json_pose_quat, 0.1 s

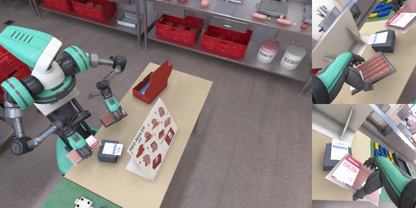R 482 -128 948, 0 0 -100, 100 0 0, 96, tips 15 -15 122, 21 96 126, 4 96 125, -13 96 122, -28 90 109. L 423 149 944, 0 0 -100, -98 21 0, 80, tips 15 0 125, 21 -96 127, 4 -94 125, -12 -94 122, -28 -93 108. Base. Camera 1207 -341 2119, -42 49 -77, 75 66 1
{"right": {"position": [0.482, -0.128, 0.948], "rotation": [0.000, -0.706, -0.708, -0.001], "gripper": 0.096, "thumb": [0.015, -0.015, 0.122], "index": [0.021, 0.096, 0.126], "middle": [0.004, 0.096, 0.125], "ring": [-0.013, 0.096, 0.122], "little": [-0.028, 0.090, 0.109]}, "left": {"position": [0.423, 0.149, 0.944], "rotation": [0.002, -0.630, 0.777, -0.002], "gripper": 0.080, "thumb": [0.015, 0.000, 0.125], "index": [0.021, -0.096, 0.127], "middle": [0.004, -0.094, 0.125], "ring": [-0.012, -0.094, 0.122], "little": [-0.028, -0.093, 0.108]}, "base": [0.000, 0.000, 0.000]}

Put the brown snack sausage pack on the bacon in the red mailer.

{"right": {"position": [0.482, -0.127, 0.948], "rotation": [0.000, -0.706, -0.708, 0.000], "gripper": 0.081, "thumb": [0.015, 0.014, 0.127], "index": [0.020, 0.078, 0.127], "middle": [0.005, 0.085, 0.125], "ring": [-0.013, 0.093, 0.122]}, "left": {"position": [0.423, 0.150, 0.944], "gripper": 0.065, "thumb": [0.014, -0.027, 0.124], "index": [0.021, -0.087, 0.128], "middle": [0.005, -0.082, 0.125], "ring": [-0.012, -0.089, 0.122], "little": [-0.028, -0.094, 0.108]}, "base": [-0.011, 0.042, 0.006]}
